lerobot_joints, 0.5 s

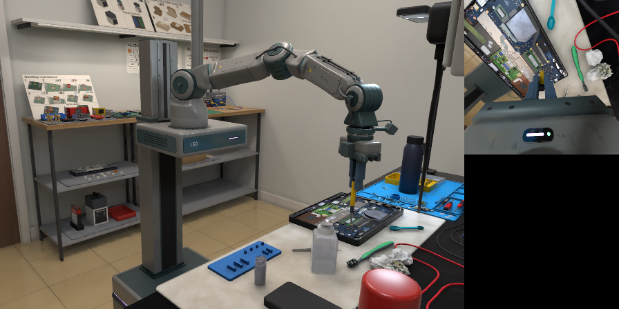R joints -19 73 -48 53 49 69 97, 751 11 130, 2 1 -100, 89 -46 1, 10. Torso joints 560. Base. Camera 1150 -848 409, -69 69 -23, 70 71 2
{"j1.pos": -19.2, "j2.pos": 72.8, "j3.pos": -47.6, "j4.pos": 53.1, "j5.pos": 49.2, "j6.pos": 69.5, "j7.pos": 97.5, "grip.pos": 9, "t1.pos": 559.5, "forward.pos": 0.0, "left.pos": 0.0, "turn_left.pos": 0.0}

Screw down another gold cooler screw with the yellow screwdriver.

{"j1.pos": -20.7, "j2.pos": 74.4, "j3.pos": -52.6, "j4.pos": 53.0, "j5.pos": 53.8, "j6.pos": 71.2, "j7.pos": 130.6, "grip.pos": 0, "t1.pos": 560.1, "forward.pos": 0.0, "left.pos": 0.0, "turn_left.pos": 0.0}
